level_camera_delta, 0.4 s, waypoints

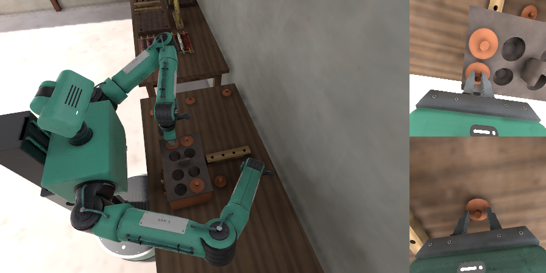R 207 1017 393, 0 100 0, 23 0 -97, 40. L -155 839 545, 0 100 0, 23 0 -97, 15. Base. Camera 1788, 0 83 56, 100 0 0

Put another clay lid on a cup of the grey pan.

R500499500500500500466 L499501500500500500517 B500500500
